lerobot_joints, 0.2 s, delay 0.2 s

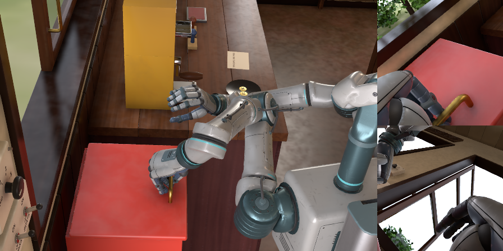R joints 113 -7 60 71 -122 74 7, 414 331 155, -15 97 -18, -34 12 93, 50, tips 15 15 122, 21 80 123, 4 81 123, -12 80 120, -28 82 106. L joints 106 -21 -144 143 118 -134 -17, 185 399 130, 11 -11 -99, -51 -86 4, 0, tips 16 -40 118, 21 -48 119, 5 -39 119, -12 -47 120, -27 -50 106. Torso joints 594. Camera -698 621 1038, 75 -22 -63, -25 -97 5
{"right_j1.pos": 113.5, "right_j2.pos": -6.9, "right_j3.pos": 60.0, "right_j4.pos": 71.3, "right_j5.pos": -122.1, "right_j6.pos": 74.2, "right_j7.pos": 7.5, "right_grip.pos": 54, "right_thumb_x.pos": 15.1, "right_thumb_y.pos": 15.4, "right_thumb_z.pos": 121.8, "right_index_x.pos": 21.3, "right_index_y.pos": 79.9, "right_index_z.pos": 122.9, "right_middle_x.pos": 4.0, "right_middle_y.pos": 80.5, "right_middle_z.pos": 123.0, "right_ring_x.pos": -12.4, "right_ring_y.pos": 80.3, "right_ring_z.pos": 119.7, "right_little_x.pos": -27.7, "right_little_y.pos": 82.1, "right_little_z.pos": 106.3, "left_j1.pos": 105.8, "left_j2.pos": -20.5, "left_j3.pos": -144.2, "left_j4.pos": 142.9, "left_j5.pos": 117.6, "left_j6.pos": -133.8, "left_j7.pos": -16.9, "left_grip.pos": 0, "left_thumb_x.pos": 16.2, "left_thumb_y.pos": -39.7, "left_thumb_z.pos": 117.8, "left_index_x.pos": 21.5, "left_index_y.pos": -48.4, "left_index_z.pos": 119.1, "left_middle_x.pos": 5.0, "left_middle_y.pos": -39.3, "left_middle_z.pos": 118.6, "left_ring_x.pos": -12.3, "left_ring_y.pos": -47.3, "left_ring_z.pos": 119.6, "left_little_x.pos": -27.4, "left_little_y.pos": -50.2, "left_little_z.pos": 106.2, "t1.pos": 594.1}

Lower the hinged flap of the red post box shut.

{"right_j1.pos": 113.3, "right_j2.pos": -7.5, "right_j3.pos": 59.9, "right_j4.pos": 70.6, "right_j5.pos": -122.1, "right_j6.pos": 74.2, "right_j7.pos": 7.6, "right_grip.pos": 53, "right_thumb_x.pos": 15.2, "right_thumb_y.pos": 15.2, "right_thumb_z.pos": 121.8, "right_index_x.pos": 21.3, "right_index_y.pos": 80.0, "right_index_z.pos": 122.9, "right_middle_x.pos": 4.1, "right_middle_y.pos": 80.6, "right_middle_z.pos": 123.0, "right_ring_x.pos": -12.4, "right_ring_y.pos": 80.3, "right_ring_z.pos": 119.6, "right_little_x.pos": -27.7, "right_little_y.pos": 82.3, "right_little_z.pos": 106.8, "left_j1.pos": 105.8, "left_j2.pos": -20.4, "left_j3.pos": -143.8, "left_j4.pos": 143.2, "left_j5.pos": 117.6, "left_j6.pos": -134.0, "left_j7.pos": -17.2, "left_grip.pos": 0, "left_thumb_x.pos": 18.1, "left_thumb_y.pos": -70.2, "left_thumb_z.pos": 99.0, "left_index_x.pos": 17.3, "left_index_y.pos": -24.8, "left_index_z.pos": 104.5, "left_middle_x.pos": 5.9, "left_middle_y.pos": -33.5, "left_middle_z.pos": 114.7, "left_ring_x.pos": -12.4, "left_ring_y.pos": -48.3, "left_ring_z.pos": 119.8, "left_little_x.pos": -27.4, "left_little_y.pos": -50.9, "left_little_z.pos": 106.6, "t1.pos": 593.7}
